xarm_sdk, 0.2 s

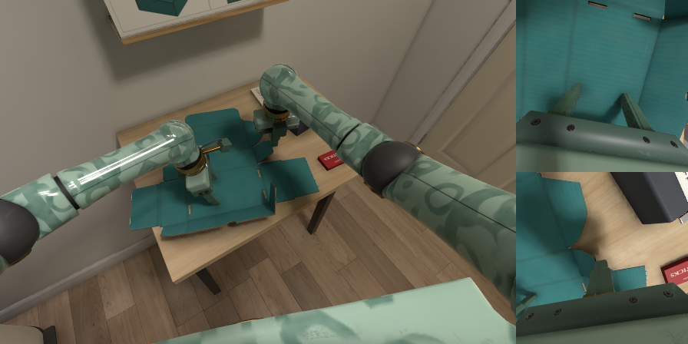R 584 -147 53, 9 -2 -100, 4 -100 2, 0. L 479 40 17, 1 -24 -97, -100 -2 0, 69. Base. Head -10 55. Camera 116 -14 596, 56 -10 -82, -18 -98 0
right.set_servo_cartesian([583.5, -146.8, 52.7, 178.9, -5.3, 2.5])
right.set_gripper_position(0)
left.set_servo_cartesian([479.1, 40.2, 16.6, -179.9, -13.9, -89.1])
left.set_gripper_position(536)
base.move(0.0, 0.0, 0.0)
head.move(-10.4, 55.3)

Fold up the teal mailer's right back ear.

right.set_servo_cartesian([584.4, -138.0, 58.2, 179.6, -5.3, 2.4])
left.set_servo_cartesian([477.6, 42.5, 1.3, -179.7, -13.5, -89.6])
left.set_gripper_position(541)
base.move(-0.1, -0.1, 0.0)
head.move(-10.5, 55.3)
